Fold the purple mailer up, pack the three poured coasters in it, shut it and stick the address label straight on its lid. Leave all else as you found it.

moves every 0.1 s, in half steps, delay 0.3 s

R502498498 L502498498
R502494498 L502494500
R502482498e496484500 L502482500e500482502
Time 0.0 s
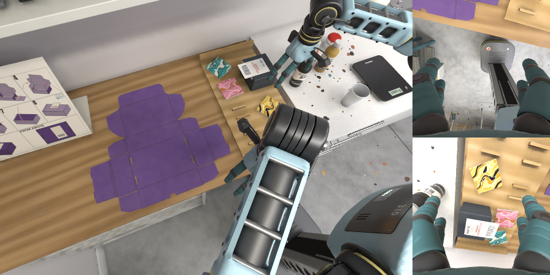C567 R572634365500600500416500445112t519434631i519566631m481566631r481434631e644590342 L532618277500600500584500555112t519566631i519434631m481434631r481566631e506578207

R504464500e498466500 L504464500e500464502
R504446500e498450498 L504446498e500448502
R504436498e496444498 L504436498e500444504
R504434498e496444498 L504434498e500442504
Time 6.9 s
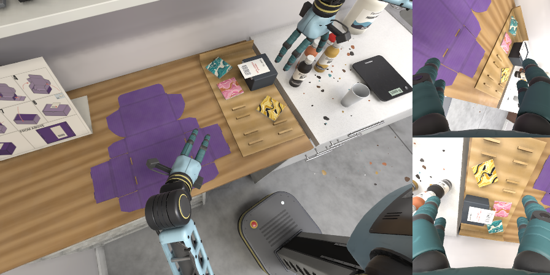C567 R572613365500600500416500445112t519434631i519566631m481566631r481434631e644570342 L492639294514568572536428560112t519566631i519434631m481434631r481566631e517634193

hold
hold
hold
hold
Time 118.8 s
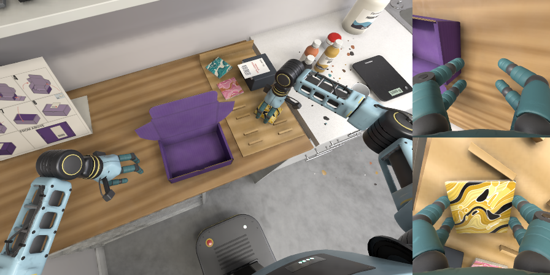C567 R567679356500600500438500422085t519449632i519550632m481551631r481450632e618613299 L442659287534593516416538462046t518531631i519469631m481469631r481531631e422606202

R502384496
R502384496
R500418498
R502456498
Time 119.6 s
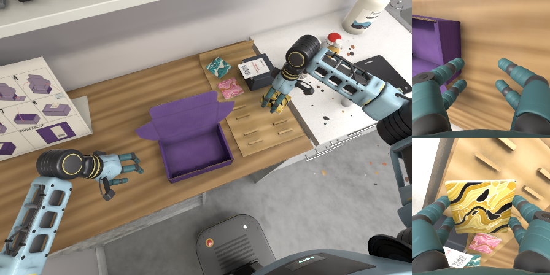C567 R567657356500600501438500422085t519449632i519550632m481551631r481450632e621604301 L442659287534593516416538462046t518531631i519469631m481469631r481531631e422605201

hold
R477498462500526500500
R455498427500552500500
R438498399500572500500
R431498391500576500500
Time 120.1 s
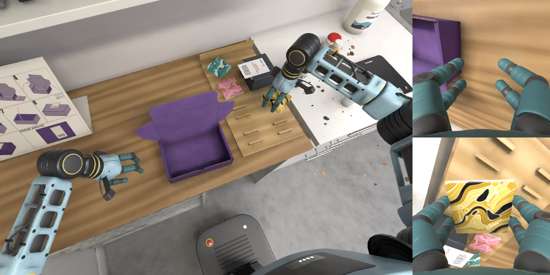C567 R568657356500600500438500422085t519449632i519550632m481551631r481450632e621604301 L442659287534593516416537462046t518531631i519469631m481469631r481531631e422605201

R417498395498566502500e482512504
R402498407498550502500
R382498419498530500500
R367498429
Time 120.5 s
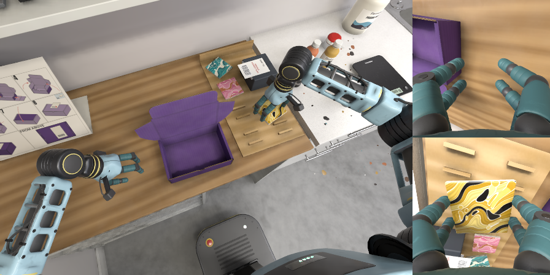C567 R559657342500600501415501447084t519449632i519550632m481551631r481450632e623606300 L442659287534593515416537462046t518531631i519469631m481469631r481531631e422605201

R357498434
R355498435
R355498435
R355500435e368500491
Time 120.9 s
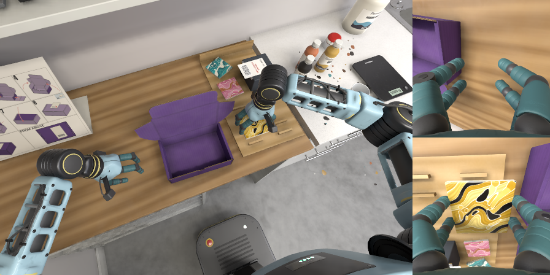C567 R541657328501600500405501468084t519449632i519550632m481551631r481450632e612608302 L442659287534593515416537461046t518531631i519469631m481469631r481531631e422605201

R360508438e369498481
R366520443e374498471
R392548454e397508466
R422576467
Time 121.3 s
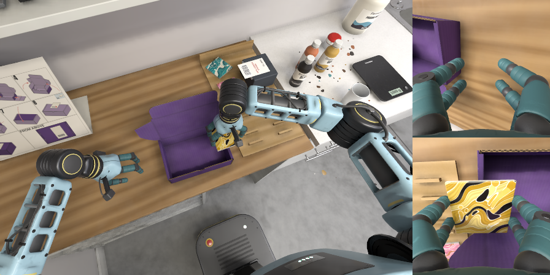C567 R516657317501600500405501468084t519449632i519550632m481551631r481450632e591609303 L442659287534593515416537461046t518531631i519469631m481469631r481531631e422605201

R457596481
R483598492
R498580498
R502554500
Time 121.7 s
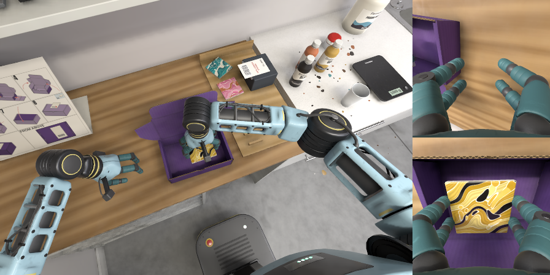C567 R496664308502600499405501468084t519450632i519550632m481551631r481450632e572610297 L442659287534593516416538461046t518531631i519469631m481469631r481531631e422606201

R502532500
R504520500
R504510500
hold
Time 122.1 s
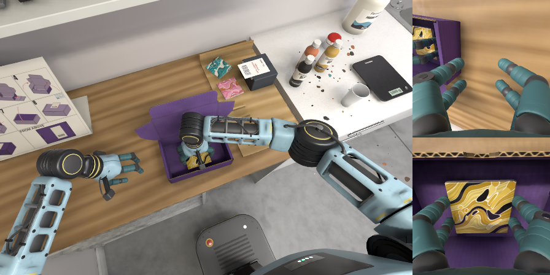C567 R493678307501600500405501468084t519449632i519550632m481551631r481450632e568616293 L442659287534593516416537462046t518531631i519469631m481469631r481531631e422606201

hold
hold
R502498500
hold
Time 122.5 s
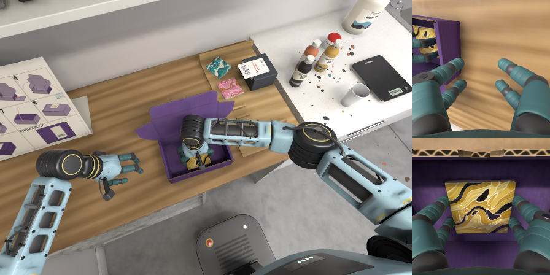C567 R493681307500600500405500468085t519449632i519550632m481551631r481450632e568617293 L442659287534593516416538462046t518531631i519469631m481469631r481531631e422606201

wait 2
Rt500507501i500487501m500488501r500513501 L551482490498504504500
Rt500501500i500498500m500498500r500502500 L601466482497508508500
Rt500498500i500502500m500502500r500498500 L638454476495510513500
R506492497t500499500i500501500m500501500r500499500 L648452474495512513500
R506448497t500497500i500503500m500503500r500497500 L650452474495512513500
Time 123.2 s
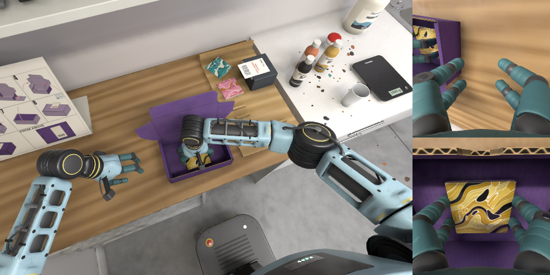C567 R493681307500600500405500468085t519449632i519550632m481551631r481450632e568617293 L443659287534593515415537462046t518531631i519469631m481469631r481531631e422606201

R508402497t500494500i500506500m500506500r500494500 L642454475495512511500
R524382499t500490500i500511500m500510500r500490500 L602466480497508508500
R551394502 L557482487
R591428503500500500500
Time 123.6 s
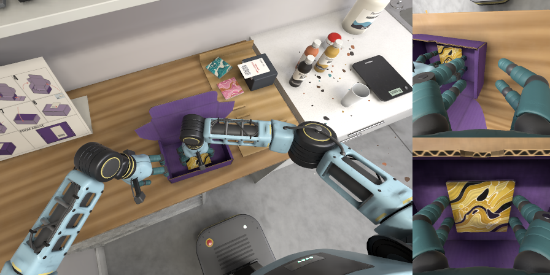C567 R493679307500600500405500468089t519447632i519552631m481553631r481448632e569616293 L466651283527596511411530466046t518531631i519469631m481469631r481531631e423605206

R625460505r500497500e621496534
R650484506m500501500e642504525
R662494505e650504512
R664496505e653502498
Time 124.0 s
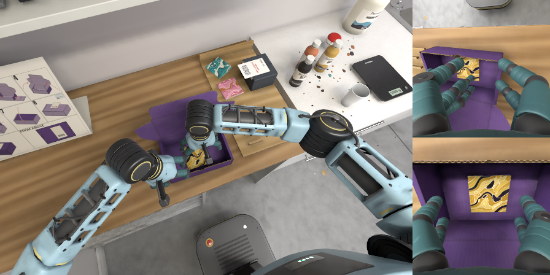C567 R500661308500600501405500468109t519437632i519563631m481562631r481438632e577611299 L479647281524597509408526469046t518531631i519469631m481469631r481531631e425606213

R664498505e651492486
R664498505 Le500494504
R664498505
R664498505
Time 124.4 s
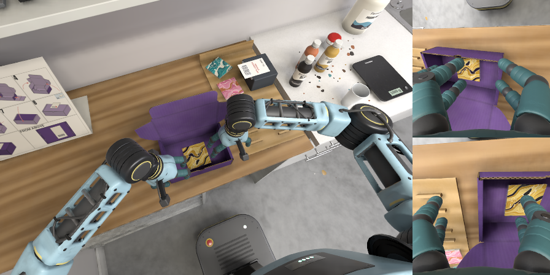C567 R525659310499600501405499468110t519437632i519563631m481563631r481437632e602612303 L479647281524597509409526469046t518531631i519469631m481469631r481531631e425606213

R662498505
R662496505
R654496504
R611498501
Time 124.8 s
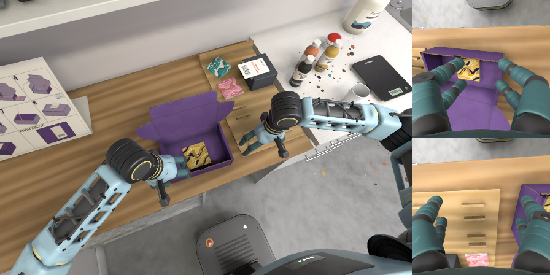C567 R552658311499600501405499468110t519437632i519563631m481563631r481437632e628609297 L479647281524597509409526469046t518531631i519469631m481469631r481531631e425605213

R560498499
hold
hold
hold
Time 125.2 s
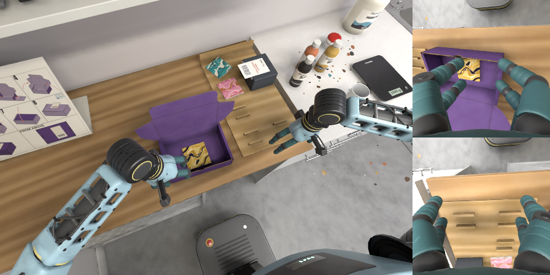C567 R577658313499600501405499468110t519437632i519563631m481563631r481437632e648602283 L480647281524597509408526469046t518531631i519469631m481469631r481531631e425605213

hold
hold
hold
L500498496
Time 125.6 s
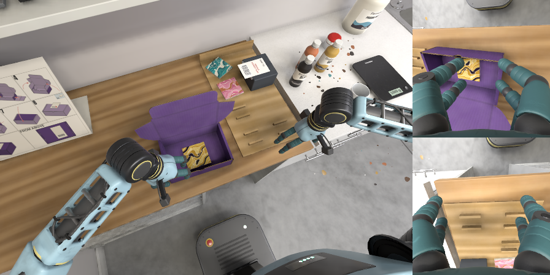C567 R580658313500600500405500468110t519437632i519563631m481563631r481437632e650601282 L479647281524597508408526469046t518531631i519469631m481469631r481531631e425605213

hold
R502500498
hold
hold
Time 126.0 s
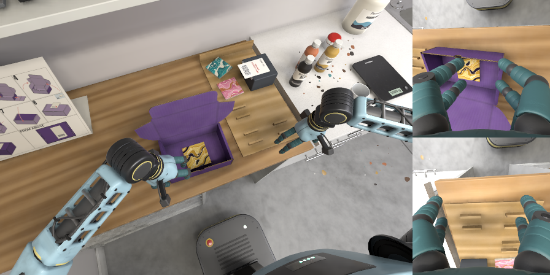C567 R580658313500600500405500468110t519437632i519563631m481563631r481437632e650601282 L479647281524597509408526469046t518531631i519469631m481469631r481531631e425605213

hold
R500498498 B500499501
L500500498 B503495508
B507488521
B513479536
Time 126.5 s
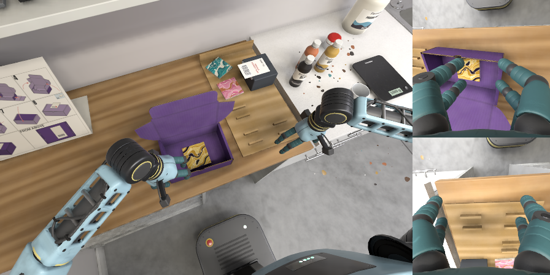C567 R580658313500600500405500468110t519437632i519563631m481563631r481437632e650601282 L479647281524597509408526469046t518531631i519469631m481469631r481531631e425605213

B518471549
B522464560
B525460568
B527458572
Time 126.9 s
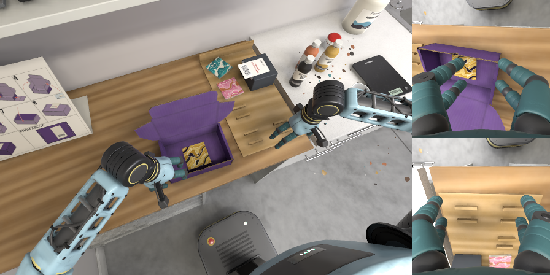C567 R575657320500600501408500461110t519437632i519563631m481563631r481437632e648601292 L477647281524597511411526462046t518531631i519469631m481469631r481531631e428605210

B527458573
B526460570
B523463564
B520468555
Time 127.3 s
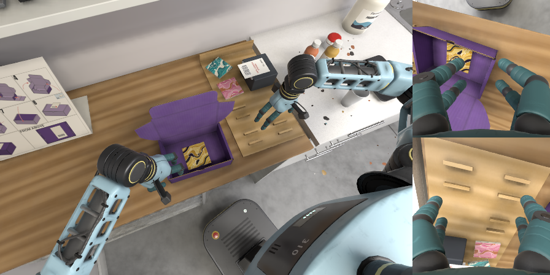C567 R562658341500600500418500443110t519437632i519563631m481563631r481437632e639601326 L474647282521597515421526445046t518531631i519469631m481469631r481531631e439605202

B515475543
B510483529
B505492514
hold
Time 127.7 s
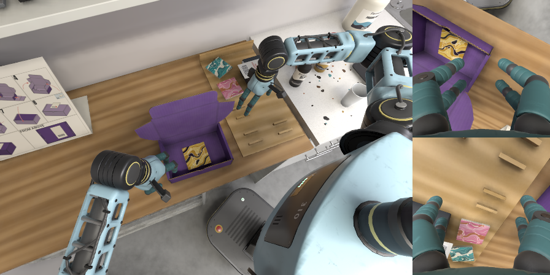C567 R546658355500600500430500429110t519437632i519563631m481563631r481437632e624601356 L470647282518597518432526431046t518531631i519469631m481469631r481531631e451605196

hold
hold
hold
hold
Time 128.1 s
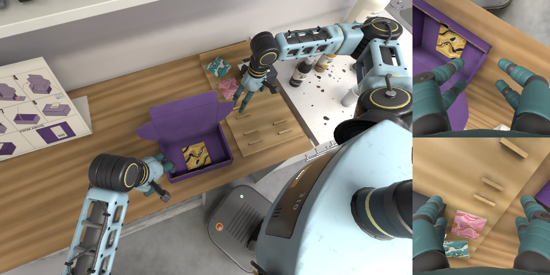C567 R542658357500600500432500426110t519437632i519563631m481563631r481437632e618601364 L469647281517597519435526429046t518531631i519469631m481469631r481531631e454605194

hold
hold
hold
R482498549 L479500460500528500500
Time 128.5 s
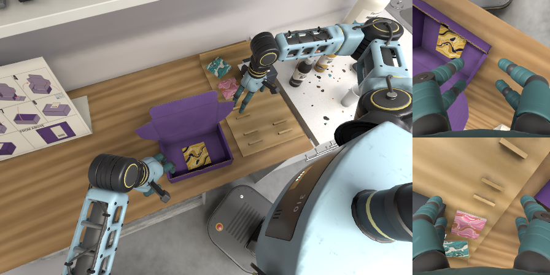C567 R542658358500600500432500426110t519437632i519563631m481563631r481437632e618601364 L469647281517597519435526429046t518531631i519469631m481469631r481531631e454605195

R460498601 L457500423500556500500
R444496640 L437500395500578500500
R437496650 L435500391500580500500
R437494652 L454498421500558500500
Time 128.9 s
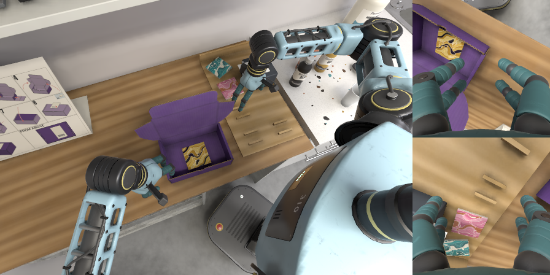C567 R540658362500600500432500426110t519437632i519563631m481563631r481437632e618601364 L468647278518597518429526434046t518531631i519469631m481469631r481531631e454605194

R440494654 L477498456
R440496656
R443496648
R460498603 L502500498
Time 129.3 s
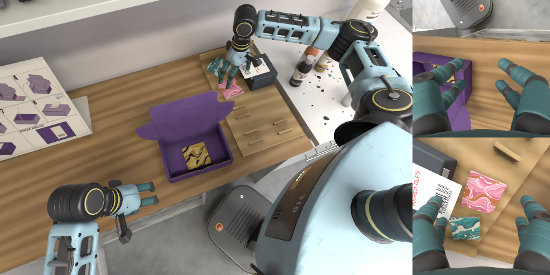C567 R529657387500600499432499426110t519437632i519563631m481563631r481437632e605604367 L458647262524597510409526467046t518531631i519469631m481469631r481531631e458602182

hold
R496496515
R502496502
hold
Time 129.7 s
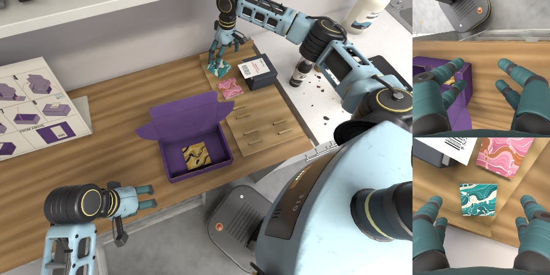C567 R520657409500600498432499426110t519437632i519563631m481563631r481437632e585604367 L458647261524597509408526469046t518531631i519469631m481469631r481531631e458602181

hold
hold
hold
R500500498 L498500498
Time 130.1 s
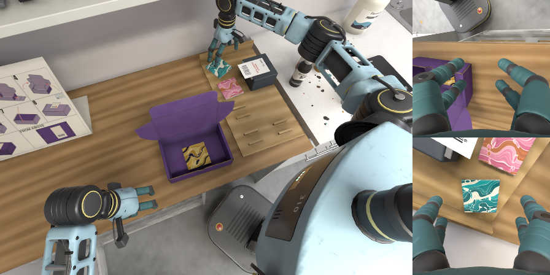C567 R520657410500600500432500426110t519437632i519563631m481563631r481437632e583604366 L458647261524597509408526469046t518531631i519469631m481469631r481531631e458602181

hold
L500500500
hold
hold
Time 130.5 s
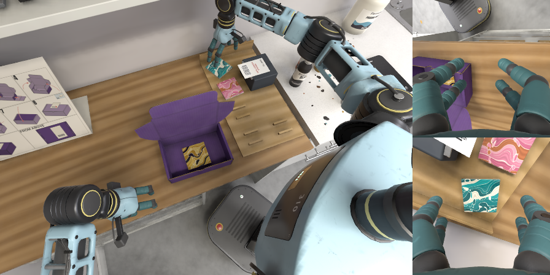C567 R519657410500600500432500426110t519437632i519563631m481563631r481437632e583604366 L458647261524597509408526469046t518531631i519469631m481469631r481531631e458602181

hold
hold
R502530498500502500500
R500562500e487516493
R500588502
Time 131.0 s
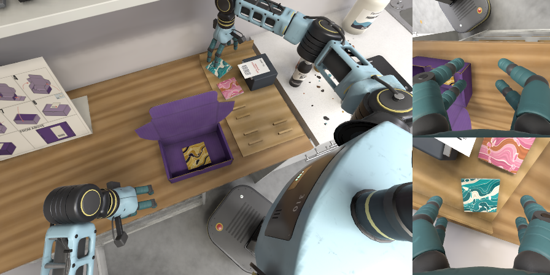C567 R519657410500600500432500426110t519437632i519563631m481563631r481437632e583604366 L458647261524597509408526469046t518531631i519469631m481469631r481531631e458602181

R500592502
R502584500
R502568500
R502548498
